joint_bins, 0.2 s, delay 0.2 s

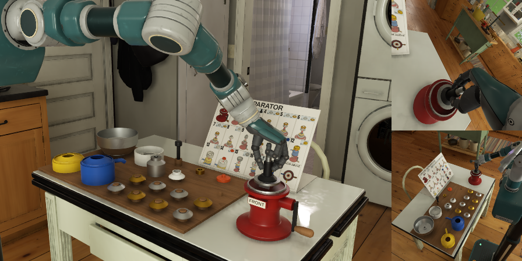R joints -1 94 -31 98 42 -51 95, 414 -579 957, 0 -1 -100, 51 -86 1, 17, tips 14 29 123, 24 62 125, 6 62 125, -11 43 56, -22 41 51. Torso joints 815. Camera -517 -962 1329, 80 53 -27, 56 -83 2

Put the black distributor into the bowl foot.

129 135 128 132 134 127 129 60 128 126 128 128 130 128 128 130 128 128 128 128 128 128 128 128
